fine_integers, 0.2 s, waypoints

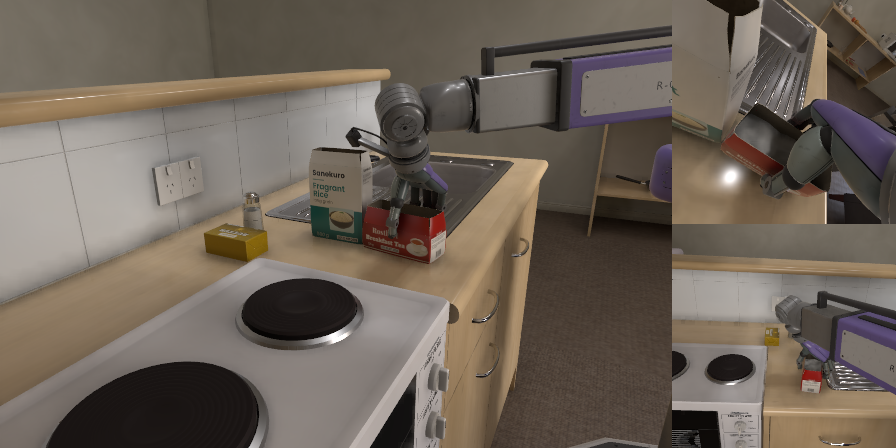R 554 -209 47, 14 -2 -99, -80 -59 -10, 67, tips 15 1 122, 21 84 123, 4 83 123, -12 81 119, -28 87 105. Camera 885 523 332, -25 -91 -33, -96 27 -3
55445,-20854,4656,-27542,13909,-2042,6721,1546,95,12198,2072,8356,12298,426,8276,12286,-1247,8130,11936,-2818,8657,10512

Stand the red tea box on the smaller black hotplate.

55451,-20853,4656,-27543,13911,-2042,6502,1534,79,12197,2073,7885,12291,427,8300,12285,-1247,7778,11934,-2715,8307,10611
